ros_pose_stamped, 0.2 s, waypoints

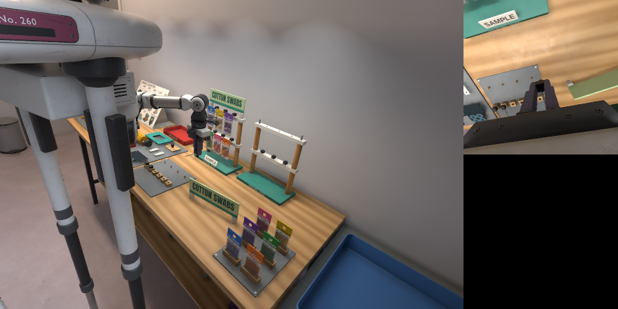R 597 -47 940, 0 1 -100, -30 -95 -1, 15. Base. Camera -168 -572 1404, 81 37 -45, 46 -88 10
pose: {position: {x: 0.5973, y: -0.0471, z: 0.9399}, orientation: {x: -0.988, y: 0.154, z: 0.002, w: 0.003}}
gripper: {position: 0.0147}
base: {forward: 0.0000, left: 0.0000, turn_left: 0.000}

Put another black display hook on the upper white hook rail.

pose: {position: {x: 0.6453, y: -0.1737, z: 1.0093}, orientation: {x: -0.989, y: 0.150, z: 0.001, w: 0.000}}
gripper: {position: 0.0000}
base: {forward: -0.0002, left: -0.0004, turn_left: 0.000}
